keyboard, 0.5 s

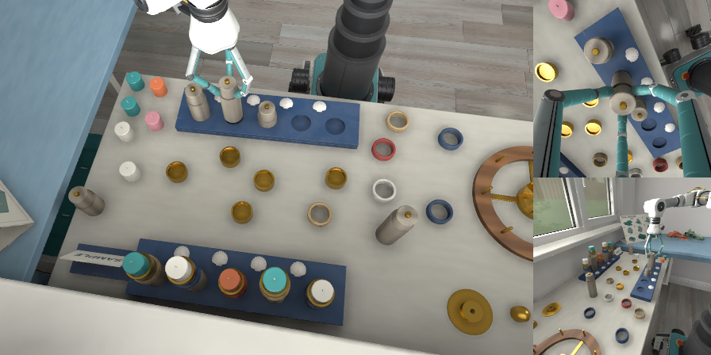R -97 647 471, 2 100 0, 92 -2 39, 30, tips 0 -20 198, 19 11 199, -20 12 199. Base. Camera 779, -2 92 38, 100 3 0

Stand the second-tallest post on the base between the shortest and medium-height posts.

> f12 x15
